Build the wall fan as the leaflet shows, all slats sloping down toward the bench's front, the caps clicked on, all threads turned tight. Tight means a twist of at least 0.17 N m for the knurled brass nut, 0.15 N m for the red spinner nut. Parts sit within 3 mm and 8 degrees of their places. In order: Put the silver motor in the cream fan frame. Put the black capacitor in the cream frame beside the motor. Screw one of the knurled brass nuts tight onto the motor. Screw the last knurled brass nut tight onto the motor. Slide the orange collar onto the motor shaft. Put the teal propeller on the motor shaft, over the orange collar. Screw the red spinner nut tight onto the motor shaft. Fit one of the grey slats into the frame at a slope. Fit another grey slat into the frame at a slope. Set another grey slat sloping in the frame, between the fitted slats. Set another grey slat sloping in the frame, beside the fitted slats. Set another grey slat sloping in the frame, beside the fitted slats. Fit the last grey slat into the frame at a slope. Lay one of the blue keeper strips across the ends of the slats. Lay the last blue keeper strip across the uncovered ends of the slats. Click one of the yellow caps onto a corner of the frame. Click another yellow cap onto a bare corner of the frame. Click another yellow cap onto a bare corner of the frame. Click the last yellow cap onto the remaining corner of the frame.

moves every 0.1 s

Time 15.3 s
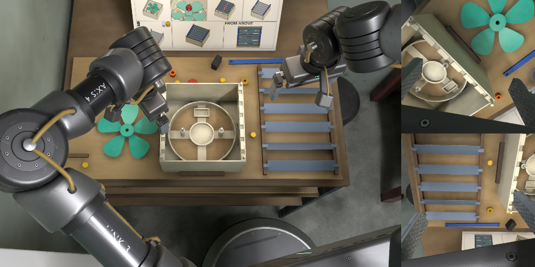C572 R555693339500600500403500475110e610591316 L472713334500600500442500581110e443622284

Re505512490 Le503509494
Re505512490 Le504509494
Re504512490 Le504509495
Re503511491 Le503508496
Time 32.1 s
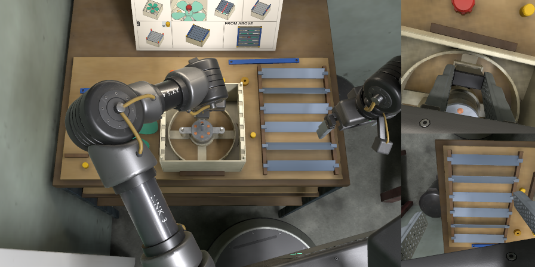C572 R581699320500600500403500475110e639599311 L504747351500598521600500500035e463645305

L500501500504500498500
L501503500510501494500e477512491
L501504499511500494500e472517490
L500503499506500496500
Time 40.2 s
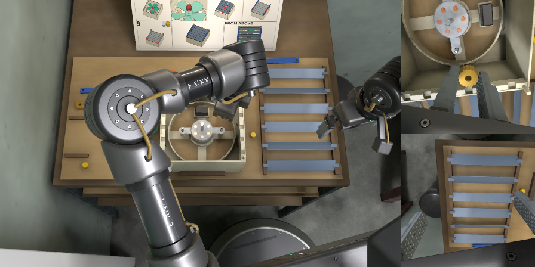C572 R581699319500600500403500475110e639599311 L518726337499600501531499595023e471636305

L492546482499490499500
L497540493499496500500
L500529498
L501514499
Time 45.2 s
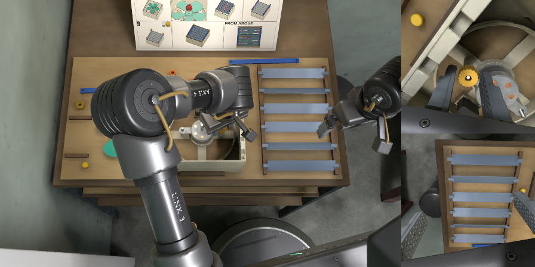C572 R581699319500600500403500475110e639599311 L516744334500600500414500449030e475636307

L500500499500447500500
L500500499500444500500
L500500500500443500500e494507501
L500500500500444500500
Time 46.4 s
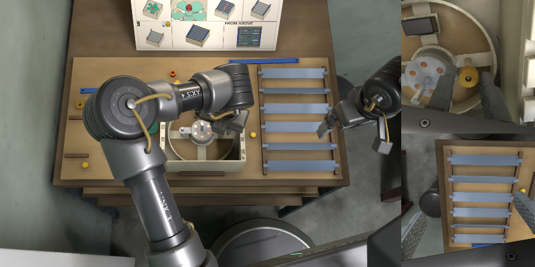C572 R581699319500600500403500475110e639599311 L516744334500600500597500475030e468647308

L500500500500444500500
L500499500500445500500
L500500499500444500500
L500500500500444500500e498506501
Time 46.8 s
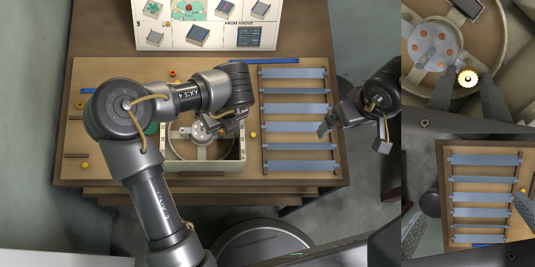C572 R581699319500600500403500475110e639599311 L516744334500600500586500551030e467650309

L500500500500444500500
L500500500500444500500
L500500499500444500500
L500500500500444500500e502497500
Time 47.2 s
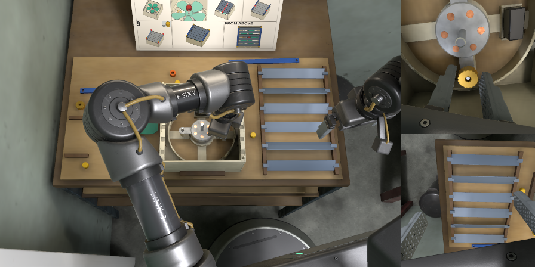C572 R581699319500600500403500475110e639599311 L516744334500600500524500597030e465653309

L500500500500444500500e505493500
L500500500500444500500
L501500499499445500500
L500500500499445500500e501498500
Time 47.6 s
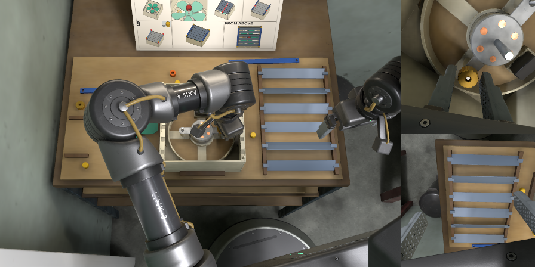C572 R581699319500600500403500475110e639599311 L516744334500600500448500585030e466653309

L499500500500444500500e502494499
L500500500501448500500
L501500500500466500500
L500500500
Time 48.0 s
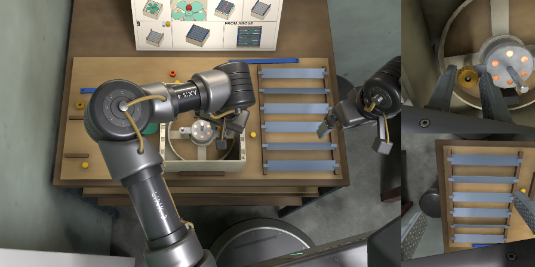C572 R581699319500600500403500475110e639599311 L516745334500600500406500534030e466652309

L500500500500498500500
hold
hold
L500499500500500500469
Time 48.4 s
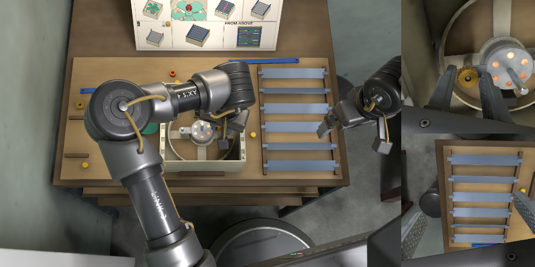C572 R581699319500600500403500475110e639599311 L516745334500600500405500532030e466653309

hold
hold
hold
hold
hold
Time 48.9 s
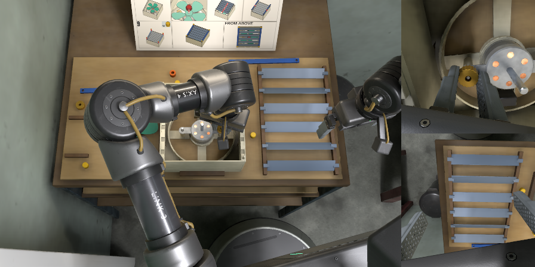C572 R581699319500600500403500475110e639599311 L516744334500600500405500532024e466652309

L500500500500512500500
L500500500500533500500e502493499
L500500500500550500500
L499500500500556500500
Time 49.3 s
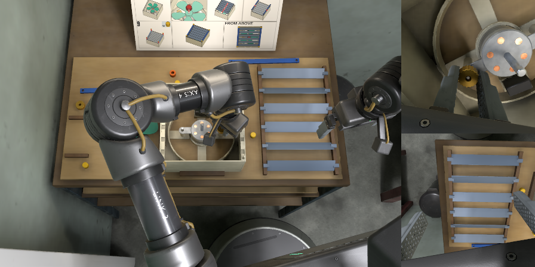C572 R581699319500600500403500475110e639599311 L517744334500600500431500573024e467651309

L499500500500557500500e503491498
L499500500500557500500
L499500500500557500500
L499500500500556500500e504492499
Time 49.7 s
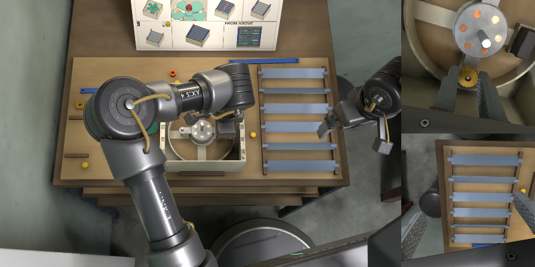C572 R581699319500600500403500475110e639599311 L517745334500600500505500600024e468648308

L499500500500556500500
L499500500500557500500
L499500500500557500500e506490498
L499500500500557500500
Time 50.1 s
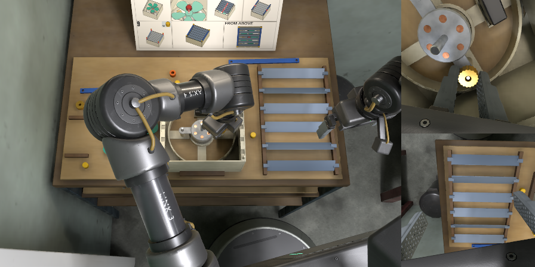C572 R581699319500600500403500475110e639599311 L517745334500600500575500566024e470644308

L499500500500556500500
L499500500500556500500
L500500500500557500500e507490499
L500500500501557500500
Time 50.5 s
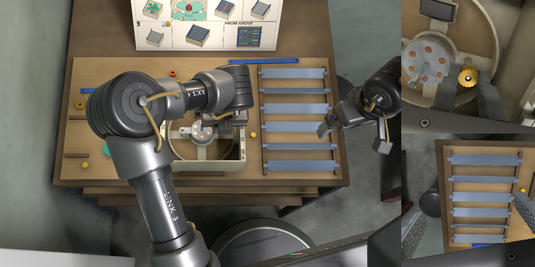C572 R581699319500600500403500475110e639599311 L516745334500600500600500492024e472641307

L500500500501557500500
L500500500500557500500
L500500500500557500500e503498500
L500500500500556500500
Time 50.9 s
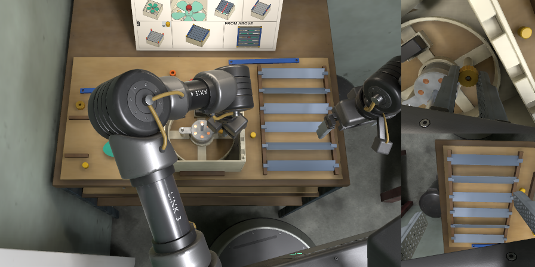C572 R581699319500600500403500475110e639599311 L516745334500600500563500423024e474638307

L500500500500557500500
L500500500500556500500e501500500
L500500500500556500500e497503500
L500500500500557500500
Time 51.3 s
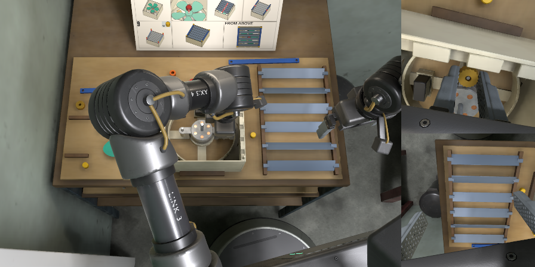C572 R581699320500600500403500475110e639599311 L516745334500600500489500401024e474638307

L500500500500557500500e500500500
L500500500500557500500e498503501
L500500500500556500500
L500500500500557500500
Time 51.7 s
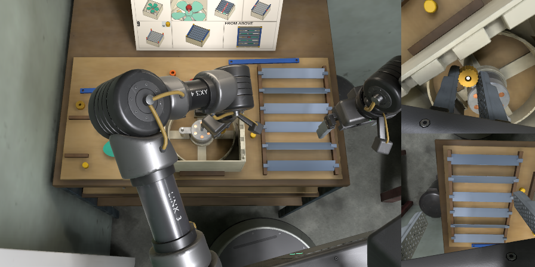C572 R581699319500600500403500475110e639599311 L516745334500600500421500439024e474638307

L500500500500545500500
L500500500500524500500
hold
hold
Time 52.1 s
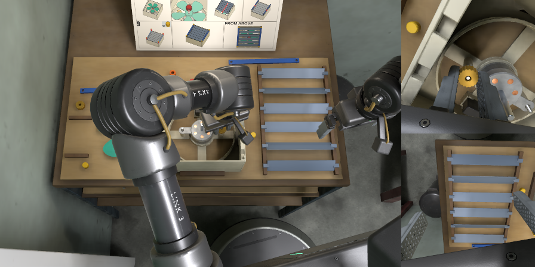C572 R581699319500600500403500475110e639599311 L516745334500600500406500466024e475637307

hold
L500500500500500500510
L500500500500500500507
hold
hold
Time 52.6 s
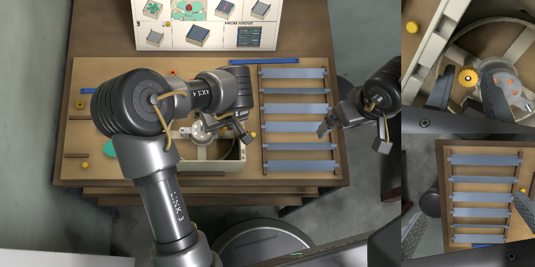C572 R581699319500600500403500475110e639599311 L516745334500600500406500466030e475637307

L500500500500488500500
L500500500500466500500
L500500500500450500500
L499500500500444500500e494507501
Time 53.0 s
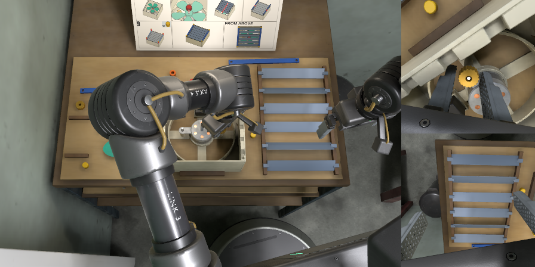C572 R581699319500600500403500475110e639599311 L516745334500600500433500426031e473639307

L499500500500444500500
L500500500500443500500
L500500499500443500500
L501500499500443500500e495507501
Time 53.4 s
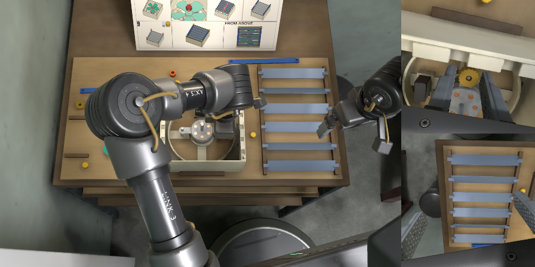C572 R581699319500600500403500475110e639599311 L516745334500600500508500400031e471643308

L500500500500444500500
L500500500500443500500
L500500500500443500500
L500500500500444501500e497506501
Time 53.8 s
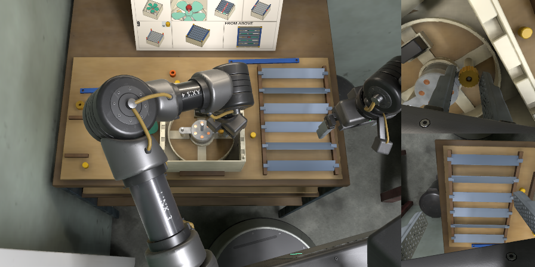C572 R581699319500600500403500475110e639599311 L516745334500600500577500436031e468646308

L500500500500444500500
L500500499500443500500
L500500499500443500500
L500500500500444500500e500506502
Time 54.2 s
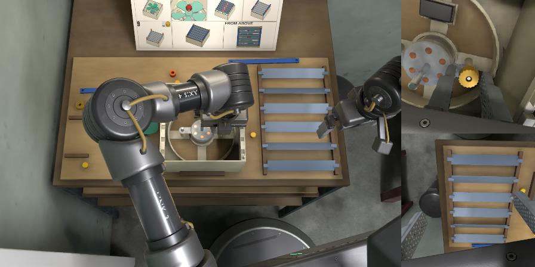C572 R581699319500600500403500475110e639599311 L516745334500600500599500511031e467649308

L500500500500443500500
L500500500500443500500
L500500500500443500500
L500500500500443500500e500505501
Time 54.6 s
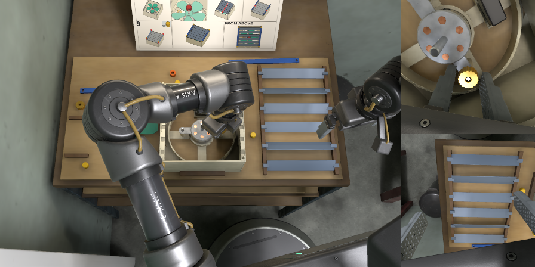C572 R581699319500600500403500475110e639599311 L516745334500600500561500579031e465652309

L500500500500443500500e504495500
L500500500499444500500
L500499500500444500500e499501500
L500500499500443500500
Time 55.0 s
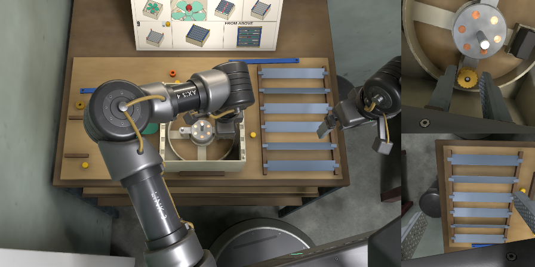C572 R581699319500600500403500475110e639599311 L516745334500600500486500599031e466652309

L500500500500443500500e503496500
L500500500500443500500
L500499500500444500500e500500500
L501500499500443500500
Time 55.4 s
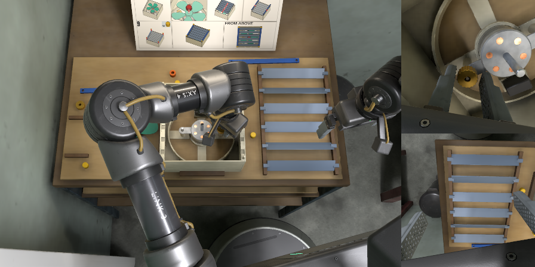C572 R581699319500600500403500475110e639599311 L516745334500600500419500559031e466652309

L500500500500456500500
L500501500500477500500
L500500500500493499500
hold
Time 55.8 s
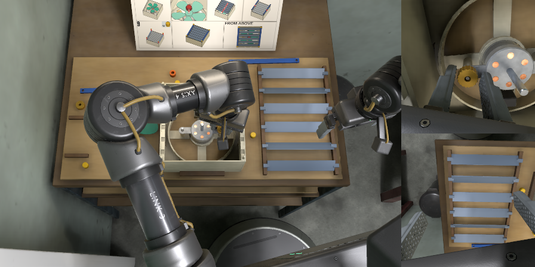C572 R581699319500600500403500475110e639599311 L516745334500600500405500531031e465654309

hold
L500500500500501500469
hold
hold
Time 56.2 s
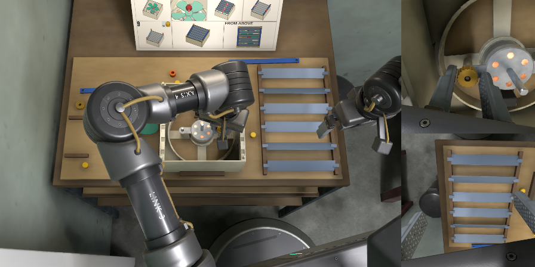C572 R581699319500600500403500475110e639599311 L516745334501600500405500532024e465654309

hold
hold
hold
L499500500500503501500
L499500500500522501500e503494500
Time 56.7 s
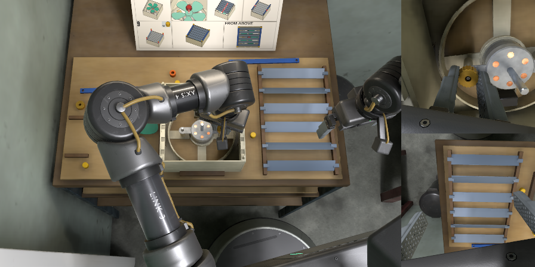C572 R581699319500600500403500475110e639599311 L516745334500600500407500536023e465654309

L499500500500543500500
L499500500500554500500
L499500500500556500500e505491499
L499500500500556500500
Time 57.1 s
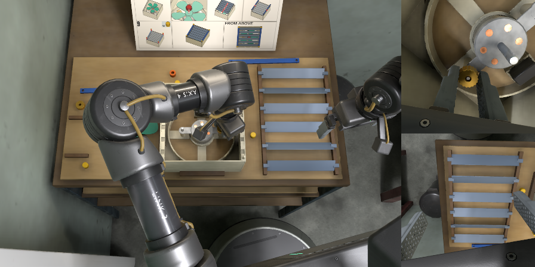C572 R581699319500600500403500475110e639599311 L517745334501600500455500590023e466651309

L499500500500558500500
L499500500501558500500
L499500500501557500500e506491499
L499500500500557500500
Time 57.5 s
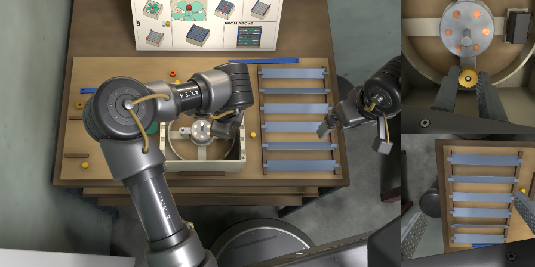C572 R581699319500600500403500475110e639599311 L517745334501600500534500594023e467648308

L499500500501557501500
L499500500501557500500e507491499
L499500500500557500500
L499500500500557500500
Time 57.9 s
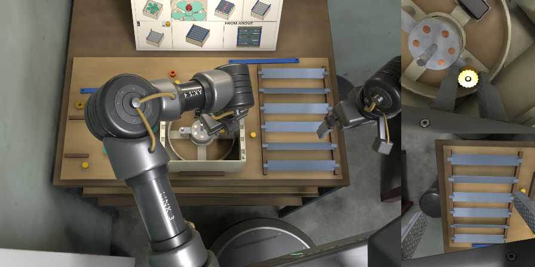C572 R581699319500600500403500475110e639599311 L516745334500600500591500541023e470644308

L499500500500557500500
L499500501501556500500e506490498
L499500501501556500500
L499500500500556500500
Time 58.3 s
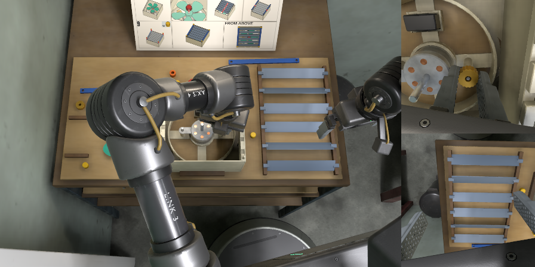C572 R581699319500600500403500475110e639599311 L516745334500600500593500463023e472641307

L499500500500557500500
L500500500500557500500e508490498
L500500500500557500500e504495499
L500500500500557500500e500500500
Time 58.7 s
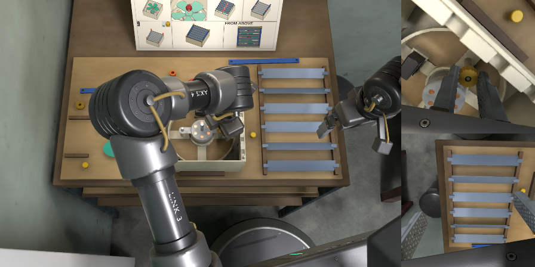C572 R581699319500600500403500475110e639599311 L516745334500600500538500407023e474638307

L500500500500557500500
L500500500500556500500
L500500500500556500500e498503501
L500500500500557500500
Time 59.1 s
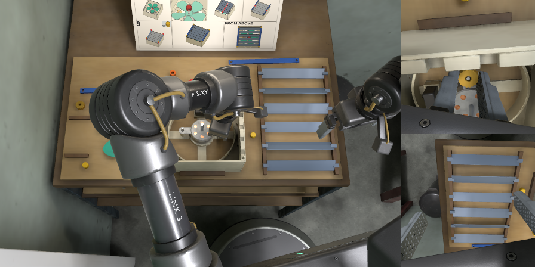C572 R581699319500600500403500475110e639599311 L516745334500600500460500408023e474638307

L500500500500557500500
L500500500500557500500
L500500500500553500500
L500500500500534500500
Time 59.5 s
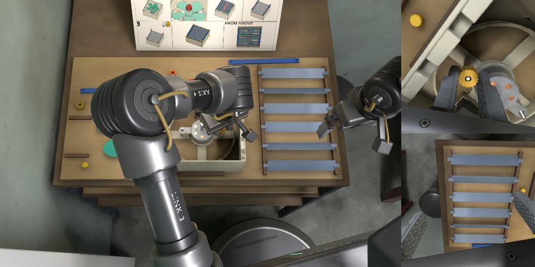C572 R581699319500600500403500475110e639599311 L516745334500600500408500461023e475637307

L500500500500514500500
hold
hold
L500500500500500500510
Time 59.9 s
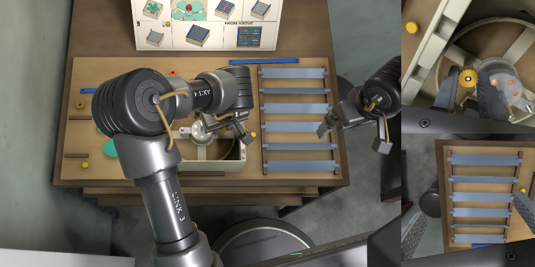C572 R581699319500600500403500475110e639599311 L516745334500600500406500466023e476637307

L500500500500500500507
hold
hold
L500500500500496500500e501498499
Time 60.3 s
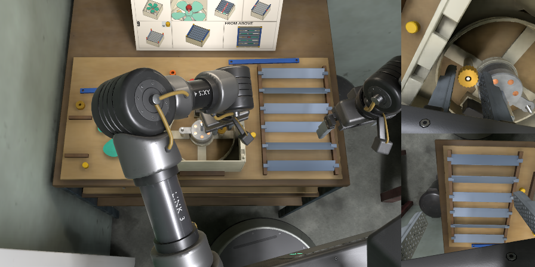C572 R581699319500600500403500475110e639599311 L516745334500600500406500466030e476637307

L500500500500477500500e498500500
L500499500500457500500
L499500500500446500500
L499500500500444500500
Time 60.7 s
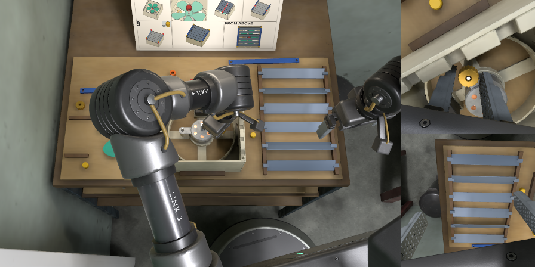C572 R581699319500600500403500475110e639599311 L516745334500600500441500419030e474638307

L500500500500443500500e494507501
L500500500500443500500
L501500499500443500500
L500500499500443500500
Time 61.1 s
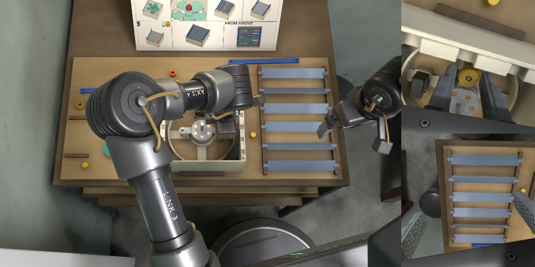C572 R581699319500600500403500475110e639599311 L516745334500600500518500402030e471642308

L500500500500443500500e495507501
L500500500500444500500
L500500500500444500500
L500500500500443500500
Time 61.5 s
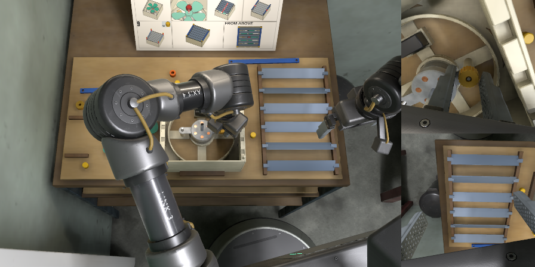C572 R581699319500600500403500475110e639599311 L516745334500600500583500444030e469645308

L500500500500443501500e497506501
L500500499500443500500
L500500500500444500500
L500500500500444500500
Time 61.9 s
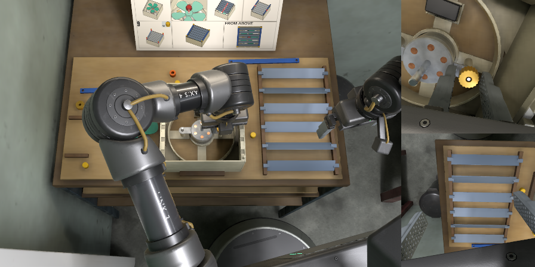C572 R581699319500600500403500475110e639599311 L516745334500600500598500520030e467648308

L500500500500443500500e500507502
L500500500500443500500
L500500500500444500500
L500500500500444500500
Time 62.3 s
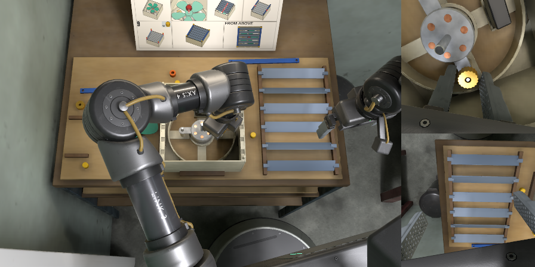C572 R581699319500600500403500475110e639599311 L516745334500600500554500584030e466652309

L500500500500443500500e500503501
L500500500500443500500e504495500
L500500499499443500500
L501499499499444500500e499502500
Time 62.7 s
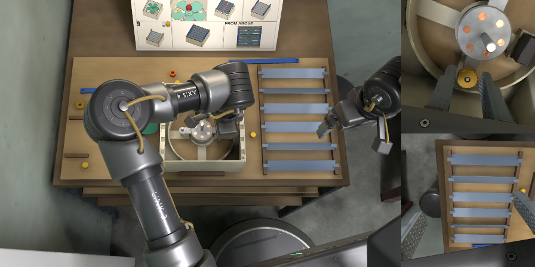C572 R581699319500600500403500475110e639599311 L516745334500600500476500597030e466652309

L500500500500443500500e498502500
L500500500500444500500e503496500
L500500500500443500500
L500499500500447500500e499501500
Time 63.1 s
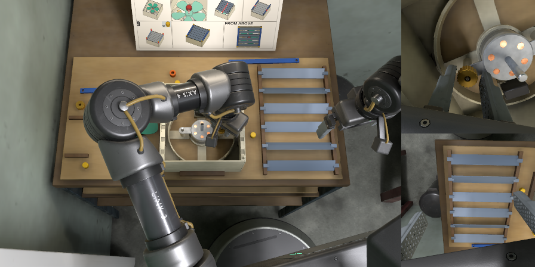C572 R581699319500600500403500475110e639599311 L516745334500600500414500551030e466652309

L500500500500465500500
hold
hold
hold
L500500500500500500469
